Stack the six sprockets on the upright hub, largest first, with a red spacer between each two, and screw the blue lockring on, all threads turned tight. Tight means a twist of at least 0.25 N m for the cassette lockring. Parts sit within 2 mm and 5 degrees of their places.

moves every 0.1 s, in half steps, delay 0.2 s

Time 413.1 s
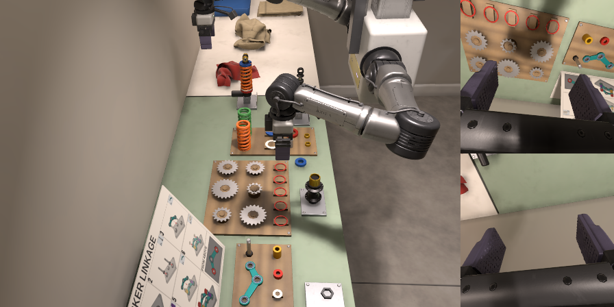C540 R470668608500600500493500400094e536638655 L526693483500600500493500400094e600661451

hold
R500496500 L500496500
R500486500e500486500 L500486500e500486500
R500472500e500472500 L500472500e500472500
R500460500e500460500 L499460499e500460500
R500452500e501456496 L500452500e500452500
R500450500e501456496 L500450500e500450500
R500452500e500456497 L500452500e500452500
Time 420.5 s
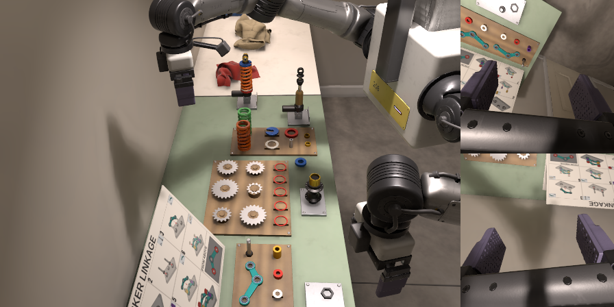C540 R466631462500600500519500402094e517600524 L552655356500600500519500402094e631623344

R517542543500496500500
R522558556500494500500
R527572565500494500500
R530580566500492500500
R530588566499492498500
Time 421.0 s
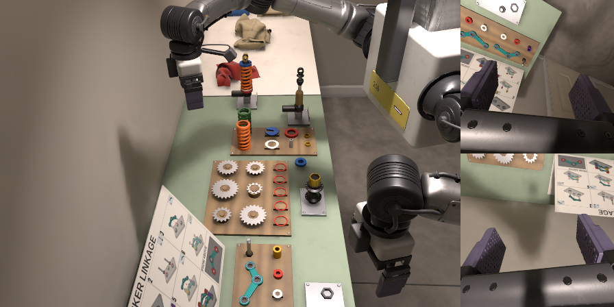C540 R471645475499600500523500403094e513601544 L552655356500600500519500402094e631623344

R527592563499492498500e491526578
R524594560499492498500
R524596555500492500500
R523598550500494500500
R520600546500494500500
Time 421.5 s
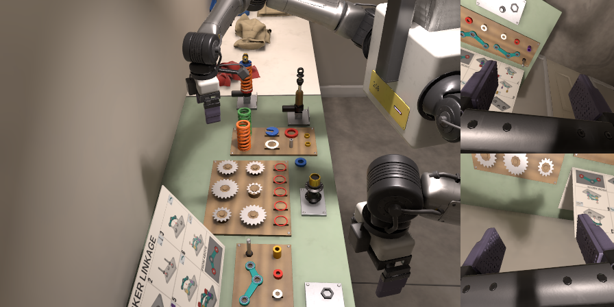C540 R478669491499600500530500405094e510608564 L552655356500600500519500402094e631623344

R516602541500492500500e494544535
R516606539502492499500e495540526
R516606535500492500500
R513608532500494500500
R512608528500494500500
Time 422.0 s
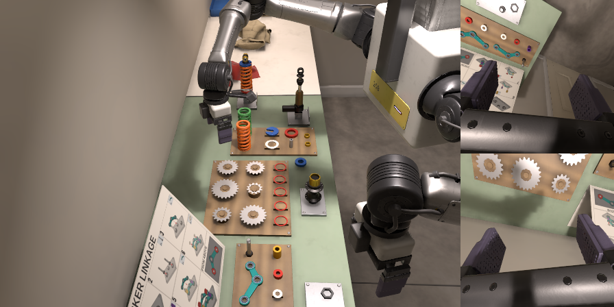C540 R483696501500600500536500407094e509620573 L552655356500600500519500402094e631623344

R511610524500494500500
R508604521500494500500e494556502
R507598519500494500500e496550495
R503578512
R505558509500496500500
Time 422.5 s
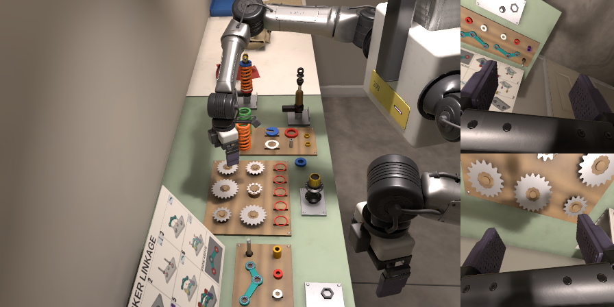C540 R485723507500600500541500409094e507635574 L552655356500600500519500402094e631623344

R502534506
R501524502
R500514500
R500504500
hold
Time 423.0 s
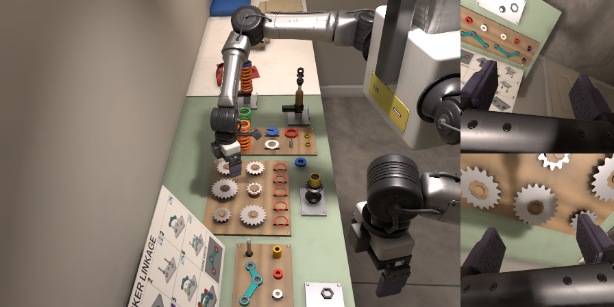C540 R485731508500600500542500409094e507641573 L552655356500600500519500402094e631623345

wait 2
R498510499
R494524500
R489544499500498500500e496526480
R487560499
R485566498
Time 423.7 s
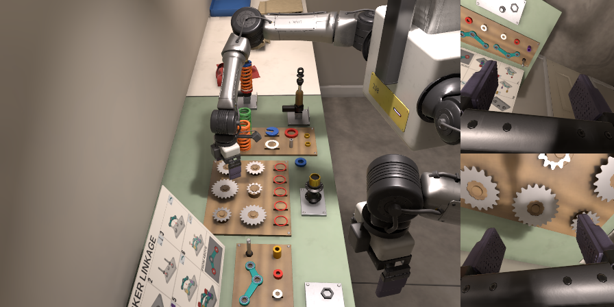C540 R484734508500600500542500409094e506644572 L552655356500600500519500402094e631623344

R487566499
R490550501
R492536500
R494524500500498500500
R496518499
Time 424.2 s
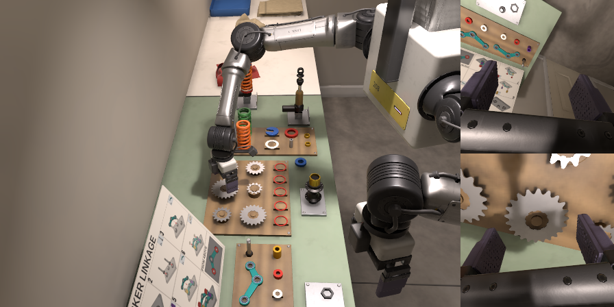C540 R481750507500600500543500410094e506654567 L552655356500600500519500402094e631623344

hold
hold
hold
hold
R499506498502500501500
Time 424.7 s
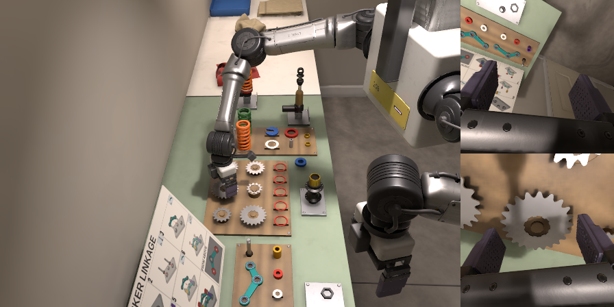C540 R480752507500600500544500410094e507656566 L552655356500600500519500402094e631623344

R499514498505502503500
R501516498507500504500
R501510498507500502500
R499506498
R500506500
R499504502
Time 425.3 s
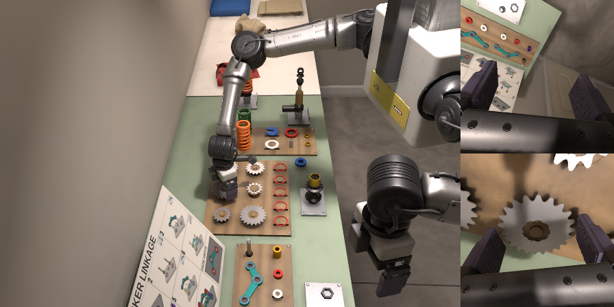C540 R480755507498600505544505410094e506657563 L552655356500600500519500402094e631623344

R499502504
R497500505498500501500
R499502502496500499500
R500504500493500498500
R500502500493500496500
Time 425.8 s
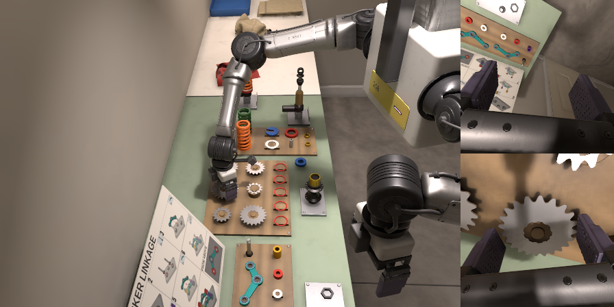C540 R480755508498600504544504410094e507657564 L552655356500600500519500402094e631623344

R500502500
R500500500
hold
R500500500500500500487
R500500500
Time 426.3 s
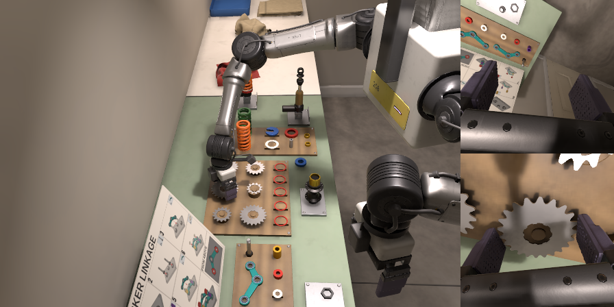C540 R480756507500600500544500410094e507658565 L552655356500600500519500402094e631623344

hold
hold
hold
hold
R500490500
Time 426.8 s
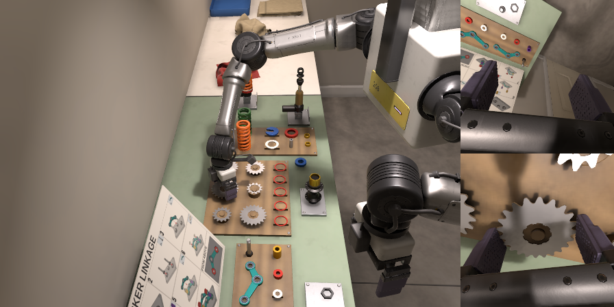C540 R480756507500600500544500410092e507658565 L552655356500600500519500402094e631623344

R502476499
R506456498
R518440497501500498500e496452514
R541428492
R567424487503500495500
R591438482503500495500
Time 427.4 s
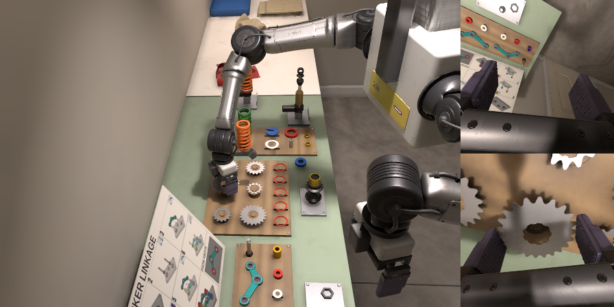C540 R484744506501600500543500410092e506649568 L552655356500600500519500402094e631623344

R602450479503500495500
R608464479503500495500
R610474478e496484480
R612482478501500496500e495488474
R614486475501500496500
